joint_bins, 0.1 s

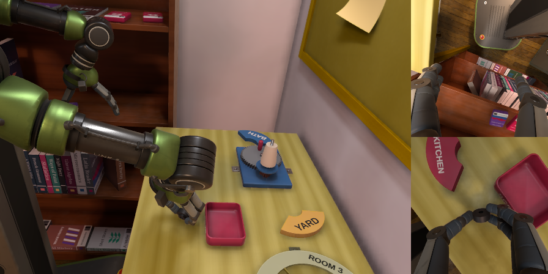R joints 7 -20 90 37 -93 25, 302 -147 828, 27 23 -94, 70 -72 3, 22, tips 0 -18 145, 12 20 146, -12 21 147. L joints 0 -46 121 0 -109 0, 106 221 913, 10 0 -100, -100 0 -10, 126, tips 0 75 145, 12 -74 147, -12 -74 147. Torso joints 815. Camera 174 -642 1339, 28 81 -51, 96 -28 7

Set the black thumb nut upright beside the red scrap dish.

143 126 122 134 128 101 14 128 128 128 128 128 128 128 127 127 128 128 128 128 128 128 255 128 128 128 128 128 128 128 128 128 128
